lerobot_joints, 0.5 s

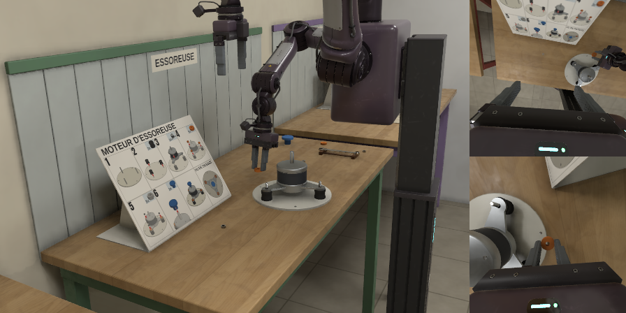R joints 98 18 -119 107 -53 -3 101, 401 -1 74, 5 16 -99, 97 -24 1, 26. L joints 10 146 19 120 -76 62 133, 342 295 452, 0 0 -100, 0 -100 0, 110. Torso joints 798. Base. Camera -227 1443 619, 42 -85 -31, -90 -44 -3
{"right_j1.pos": 97.8, "right_j2.pos": 17.5, "right_j3.pos": -119.1, "right_j4.pos": 107.5, "right_j5.pos": -53.1, "right_j6.pos": -3.1, "right_j7.pos": 101.4, "right_grip.pos": 24, "left_j1.pos": 10.2, "left_j2.pos": 146.5, "left_j3.pos": 19.1, "left_j4.pos": 120.0, "left_j5.pos": -76.3, "left_j6.pos": 62.0, "left_j7.pos": 133.1, "left_grip.pos": 100, "t1.pos": 797.6, "forward.pos": 0.0, "left.pos": 0.0, "turn_left.pos": 0.0}

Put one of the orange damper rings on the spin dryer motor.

{"right_j1.pos": 103.7, "right_j2.pos": 29.1, "right_j3.pos": -120.3, "right_j4.pos": 129.5, "right_j5.pos": -55.7, "right_j6.pos": -8.0, "right_j7.pos": 107.9, "right_grip.pos": 20, "left_j1.pos": 10.0, "left_j2.pos": 146.8, "left_j3.pos": 19.1, "left_j4.pos": 119.5, "left_j5.pos": -76.5, "left_j6.pos": 62.2, "left_j7.pos": 132.7, "left_grip.pos": 100, "t1.pos": 795.6, "forward.pos": -0.2, "left.pos": 0.1, "turn_left.pos": 0.0}
